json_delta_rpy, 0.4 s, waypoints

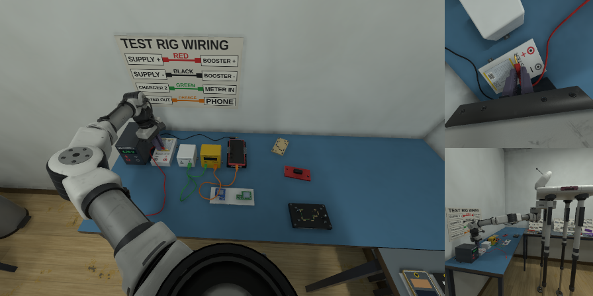R 791 306 71, -5 -16 -99, -96 26 1, 9. Base. Camera 249 4 666, 67 3 -74, 5 -100 0

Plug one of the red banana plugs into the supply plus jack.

{"arm": {"position": {"x": -58.3, "y": 19.9, "z": 2.5}, "rotation": {"roll": 0.0, "pitch": 0.1, "yaw": 28.5}, "grip": 0.00}, "base": {"forward": 0.1, "left": 0.0, "turn_left": 0.0}}
